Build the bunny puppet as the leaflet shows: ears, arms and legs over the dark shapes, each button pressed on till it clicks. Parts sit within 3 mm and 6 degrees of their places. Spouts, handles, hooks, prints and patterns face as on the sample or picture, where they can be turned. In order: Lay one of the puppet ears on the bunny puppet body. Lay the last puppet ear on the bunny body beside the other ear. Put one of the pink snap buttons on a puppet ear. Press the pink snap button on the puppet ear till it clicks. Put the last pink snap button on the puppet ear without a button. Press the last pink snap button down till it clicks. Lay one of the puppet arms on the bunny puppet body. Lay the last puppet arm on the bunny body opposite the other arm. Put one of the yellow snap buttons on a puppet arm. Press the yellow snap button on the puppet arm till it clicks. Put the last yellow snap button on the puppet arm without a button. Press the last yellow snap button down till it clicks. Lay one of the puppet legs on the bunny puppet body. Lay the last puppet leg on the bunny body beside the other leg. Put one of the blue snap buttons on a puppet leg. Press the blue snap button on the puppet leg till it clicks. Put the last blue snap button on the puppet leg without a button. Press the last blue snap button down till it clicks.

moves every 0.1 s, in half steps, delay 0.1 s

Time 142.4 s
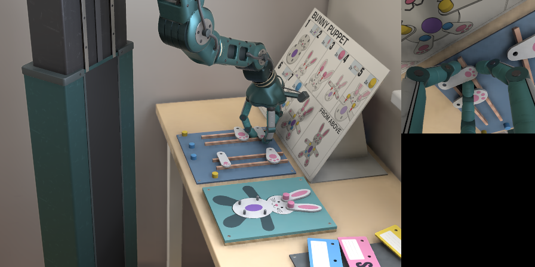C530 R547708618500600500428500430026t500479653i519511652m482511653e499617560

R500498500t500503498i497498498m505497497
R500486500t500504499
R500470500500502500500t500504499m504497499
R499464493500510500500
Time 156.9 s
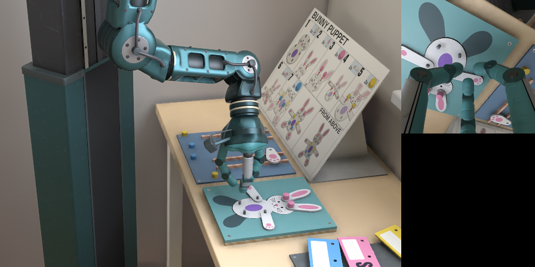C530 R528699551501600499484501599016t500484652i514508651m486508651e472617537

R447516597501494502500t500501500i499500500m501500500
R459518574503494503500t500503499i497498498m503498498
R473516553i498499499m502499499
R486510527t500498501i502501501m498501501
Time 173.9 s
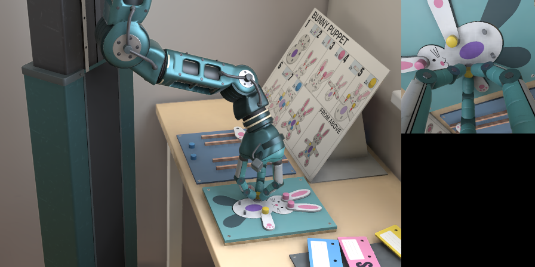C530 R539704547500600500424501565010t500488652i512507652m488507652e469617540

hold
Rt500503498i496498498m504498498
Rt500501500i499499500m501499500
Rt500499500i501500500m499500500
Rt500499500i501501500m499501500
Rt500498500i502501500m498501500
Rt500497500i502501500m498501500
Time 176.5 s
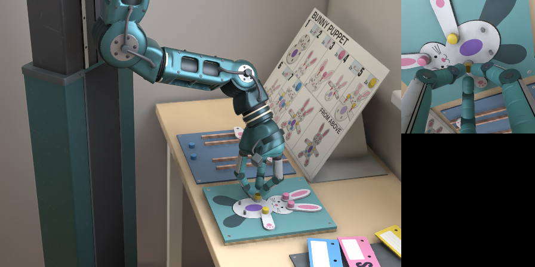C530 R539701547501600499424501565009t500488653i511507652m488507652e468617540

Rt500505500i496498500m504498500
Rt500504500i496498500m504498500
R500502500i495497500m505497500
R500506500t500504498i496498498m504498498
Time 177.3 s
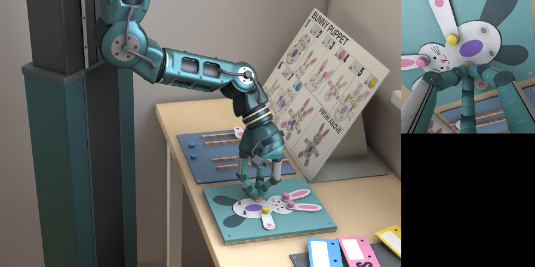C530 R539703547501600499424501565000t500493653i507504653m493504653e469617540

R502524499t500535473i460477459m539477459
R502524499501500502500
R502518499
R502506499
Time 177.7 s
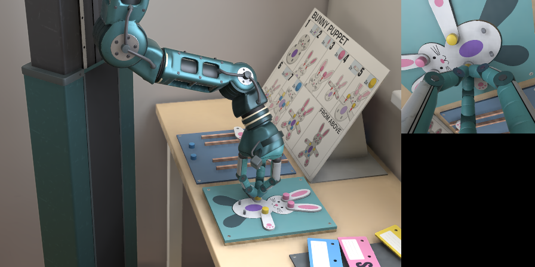C530 R539703547501600500424501565000t500494653i507504653m493504653e469617540

R500502500
R500502500
hold
hold
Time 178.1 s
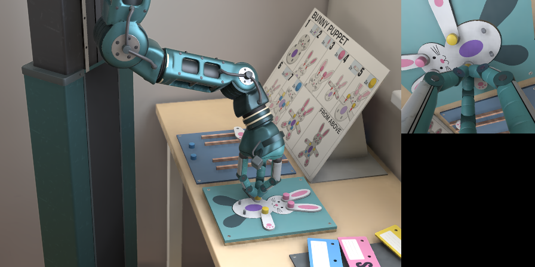C530 R539703547500600500424500565000t500494653i507504653m493504653e469617540

Rt500530477i464479465m535480465
Rt500509490i484491485m516491485
Rt500483499i510506498m490506498
Rt500474500i520512500m480512500
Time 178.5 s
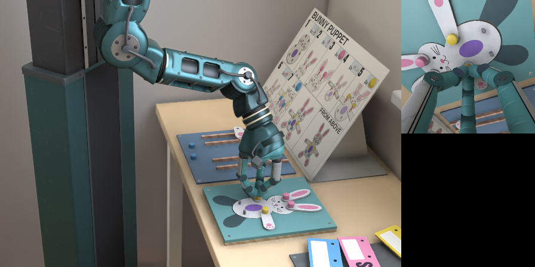C530 R539703547500600500424500565000t500494653i507504653m493504653e469617540

Rt500477502i523513501m476514501
Rt500486501i516509502m484509502
Ri506504501m494503501
hold
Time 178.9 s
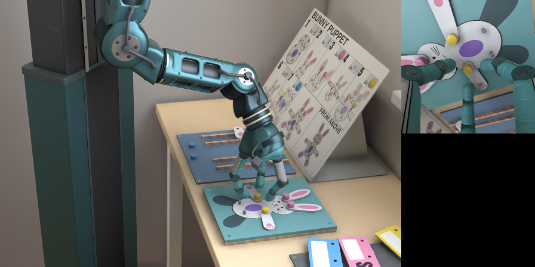C530 R539703547500600500424500565045t500470652i527515652m473516652e469617540

R500494500
R500484500
R499480508500494500500
R499486524500484500500i499500500
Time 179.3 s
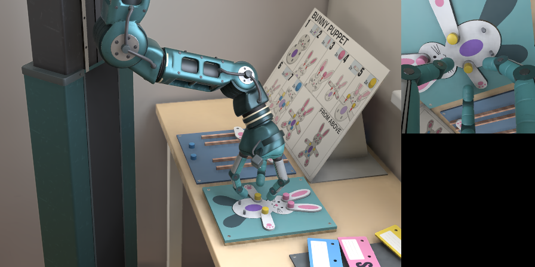C530 R539702547500600500424500565047t500468652i528516653m472516653e468617540

R497494551500466500500
R496498581500448500500
R495498605500434500500
R495500617500426500500
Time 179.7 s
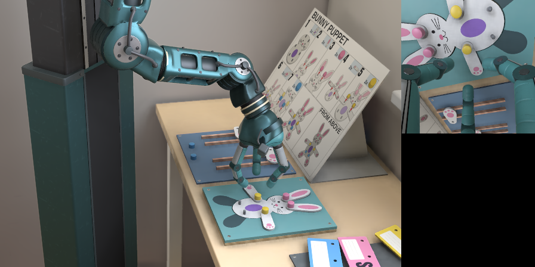C530 R538700557501600500412501547047t500468652i527516653m473516653e469617536

R494500623501422502500
R495500627501420502500
R494500626501420502500
R492500627501420502500
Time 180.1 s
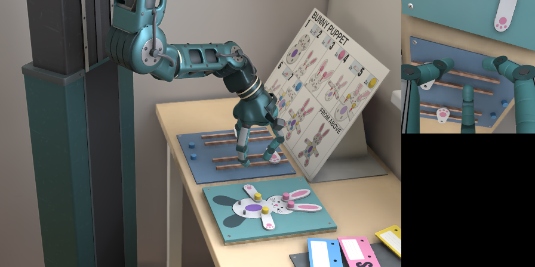C530 R537699581501600499400501495047t500468652i527516653m473516653e478618536

R494504623501422502500
R496514616503426500500
R497518595503440500500
R497516569503456500500
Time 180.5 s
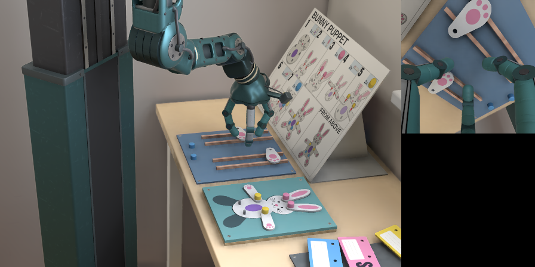C530 R536701606501600499418500443047t500468652i527516653m473516653e487619545

R500510541501474502500
R501506517501488502500
hold
hold
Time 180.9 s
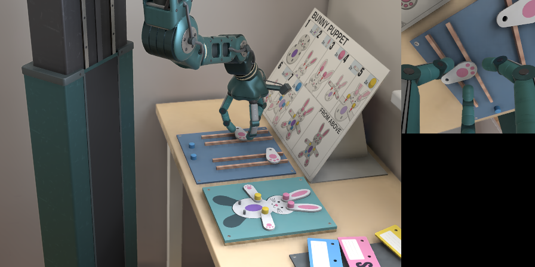C530 R535703616501600499432500427047t500468652i527516653m473516653e491619552

hold
R496508501500504500500
R493516501500506500500
R493520501
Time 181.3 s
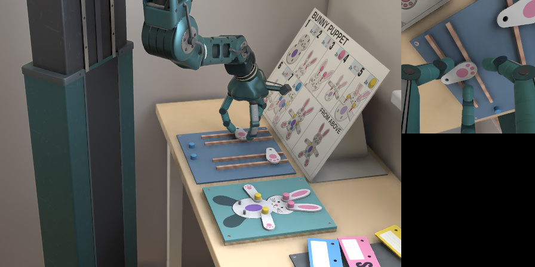C530 R535704616500600500432500427047t500468652i527516653m473516653e491619552

R497518500
R500514500
R500508500
hold
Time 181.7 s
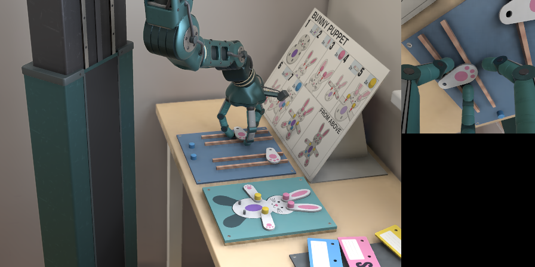C530 R534707616500600500430500428047t500468652i527516653m473516653e492619554

hold
hold
Rt500505500i495497500m505497500
Rt500510500
Rt500505500i495497500m505497500
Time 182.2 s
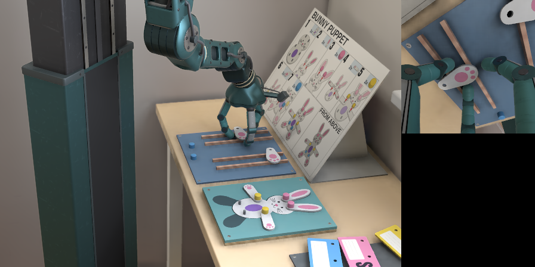C530 R534708616500600500430500428042t500471652i526515653m474515653e492619554

Rt500505500i495497500m505497500
Rt500502499i496498498m505497498
Ri496498498
R500492500t500503498m505497497
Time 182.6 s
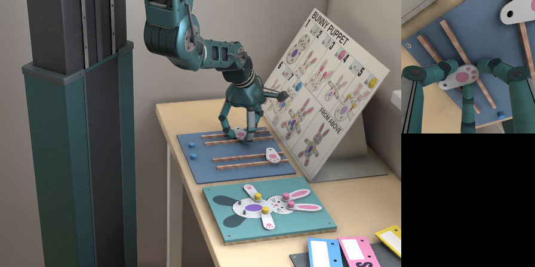C530 R534708616500600500430500428034t500474653i520512652m477513653e492619554

R500478500i499499499
R499466493500506500500
R496464483500516500500
R492470465500530500500
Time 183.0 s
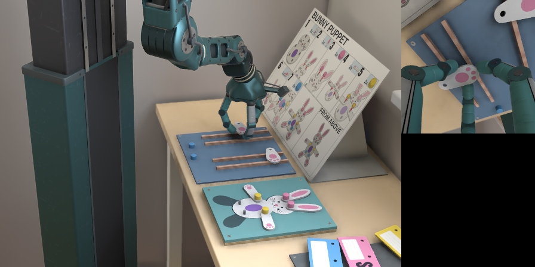C530 R534703615500600500428500430033t500474652i520512651m477513652e491619552

R489482448500546500500
R486490432500560500500
R485496424500570500500
R484500420500574500500
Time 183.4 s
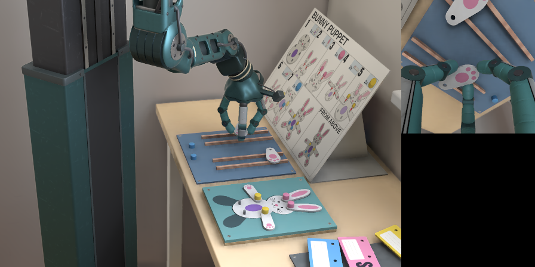C530 R532699604500600500409500459033t500474652i520512651m477513652e486619544

R483502419500574500500
R482500420500574500500
R483500421500574500500
R484500420500574500500
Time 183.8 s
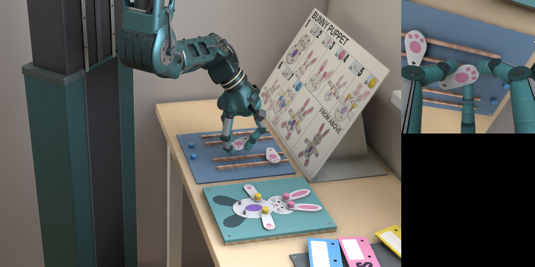C530 R528699587500600501401500510033t500474652i520512651m477513652e481618535

R484500420498572501500
R483502419498572501500
R483502421500574500500
R483502419499574498500i500499500m503497499
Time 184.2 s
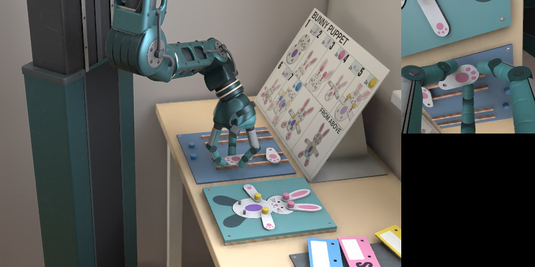C530 R525699573500600501415500553033t500474652i520512651m477513652e477617530

R483502419497572500500
R484506423498570501500
R485512427498566501500
R487514439500556500500
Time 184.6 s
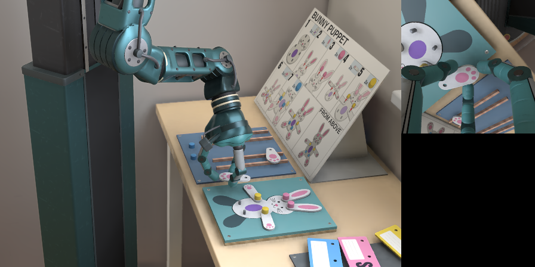C530 R521700554500600500459500591034t500475652i520512652m477513652e470616529

R490510456500540500500
R494506474500524500500
R498502488
hold
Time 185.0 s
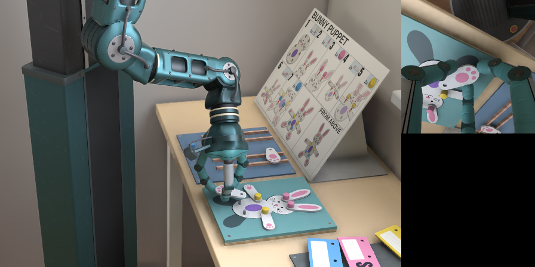C530 R520702546500600501483499599034t500475652i520512652m477513652e465615533

hold
R497506500498496501500
R496512498498494501500m504497498
R497516500
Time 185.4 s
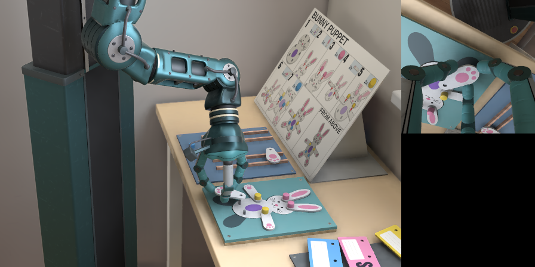C530 R519703546500600500482500598034t500475652i520512652m477513652e465615533

R500514500
R501512502
R500508500
R500504500
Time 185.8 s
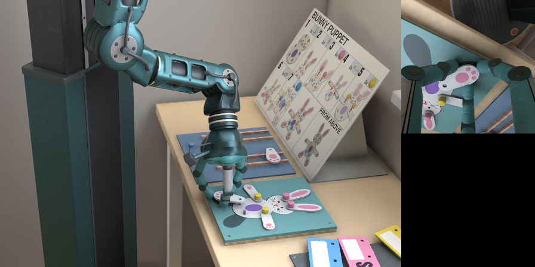C530 R519706546500600500481500598034t500475652i520512652m477513652e466616534

hold
hold
Rt500502500m502498500
Rt500501500i500500501m501500500
Rt500499500i501501500m499501500
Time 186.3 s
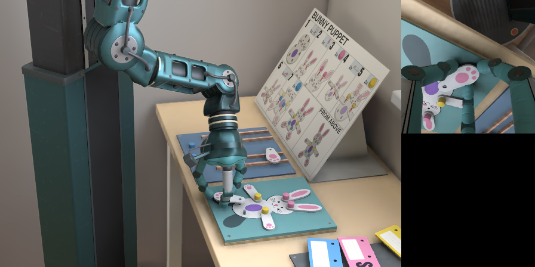C530 R519706546500600500481500598034t500474652i520512652m477513652e466616534

Rt500498500i502501500m498501500
Rt500498500
Ri502501500
Rt500499500m499501500
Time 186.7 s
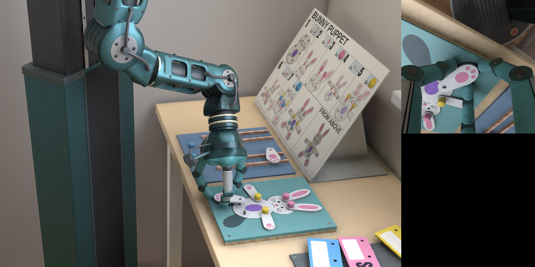C530 R519706546500600500481500598037t500473652i522513652m476514652e466616534

Rt500499500
R500496500
R500490500
R500482500i502501500
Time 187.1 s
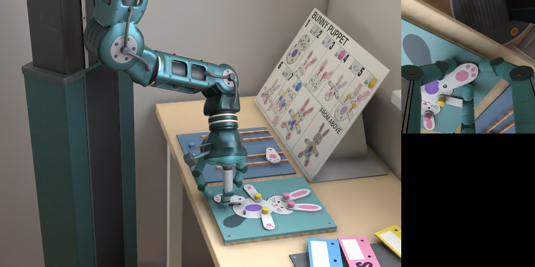C530 R519706546500600500481500598039t500472652i523513652m475514652e466616534

R500478500t500499500
R500480500
hold
hold
